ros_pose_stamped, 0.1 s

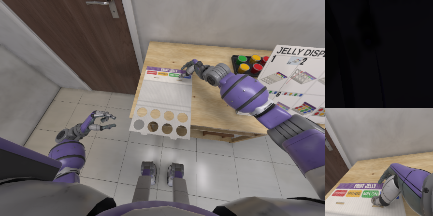R 593 -79 43, 16 67 -72, 97 -23 0, 26, tips 15 18 125, 15 75 125, 6 44 74, -10 40 66. L 287 241 27, 9 -97 -24, -70 11 -71, 12, tips 15 -27 124, 15 -66 125, 6 -44 74, -10 -40 66. Base. Head 3 65. Camera 143 4 504, 43 3 -90, 6 -100 0
right_pose: {position: {x: 0.5930, y: -0.0793, z: 0.0426}, orientation: {x: -0.728, y: -0.575, z: -0.293, w: 0.231}}
right_gripper: {position: 0.0262}
right_thumb: {thumb_x: 0.0149, thumb_y: 0.0182, thumb_z: 0.1246}
right_index: {index_x: 0.0150, index_y: 0.0751, index_z: 0.1253}
right_middle: {middle_x: 0.0064, middle_y: 0.0437, middle_z: 0.0743}
right_ring: {ring_x: -0.0100, ring_y: 0.0403, ring_z: 0.0661}
left_pose: {position: {x: 0.2865, y: 0.2409, z: 0.0265}, orientation: {x: 0.322, y: -0.719, z: 0.582, w: 0.201}}
left_gripper: {position: 0.0122}
left_thumb: {thumb_x: 0.0151, thumb_y: -0.0275, thumb_z: 0.1241}
left_index: {index_x: 0.0153, index_y: -0.0657, index_z: 0.1249}
left_middle: {middle_x: 0.0063, middle_y: -0.0436, middle_z: 0.0743}
left_ring: {ring_x: -0.0100, ring_y: -0.0401, ring_z: 0.0659}
base: {forward: 0.0000, left: 0.0000, turn_left: 0.000}
head: {pan: 0.060, tilt: 1.127}

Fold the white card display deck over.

right_pose: {position: {x: 0.5941, y: -0.0967, z: 0.0446}, orientation: {x: -0.707, y: -0.598, z: -0.288, w: 0.243}}
right_gripper: {position: 0.0266}
right_thumb: {thumb_x: 0.0149, thumb_y: 0.0184, thumb_z: 0.1245}
right_middle: {middle_x: 0.0063, middle_y: 0.0436, middle_z: 0.0745}
right_ring: {ring_x: -0.0100, ring_y: 0.0398, ring_z: 0.0658}
left_pose: {position: {x: 0.2865, y: 0.2409, z: 0.0263}, orientation: {x: 0.322, y: -0.719, z: 0.582, w: 0.201}}
left_gripper: {position: 0.0123}
left_thumb: {thumb_x: 0.0152, thumb_y: -0.0274, thumb_z: 0.1242}
left_index: {index_x: 0.0152, index_y: -0.0661, index_z: 0.1249}
left_middle: {middle_x: 0.0059, middle_y: -0.0438, middle_z: 0.0746}
left_ring: {ring_x: -0.0100, ring_y: -0.0401, ring_z: 0.0660}
